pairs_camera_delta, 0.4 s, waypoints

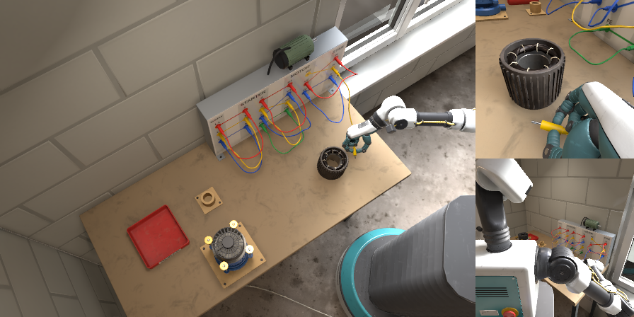R 445 -22 1501, -2 81 58, -99 -11 12, 0, tips 18 35 106, 19 56 107, 7 44 67, -10 40 59, -21 39 54. Base. Camera 1418, -5 -39 -92

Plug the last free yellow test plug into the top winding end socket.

position x=-19 y=-35 z=-35 rotation rx=-7.1 ry=+12.4 rz=+19.8 grip=-1 thumb thumb_x=+0 thumb_y=+6 thumb_z=-3 index index_x=+1 index_y=-6 index_z=-3 middle middle_x=+0 middle_y=+1 middle_z=-3 ring ring_x=+0 ring_y=+1 ring_z=-2 little little_x=+0 little_y=+1 little_z=-2 | base forward=+0 left=+0 turn_left=+0.0
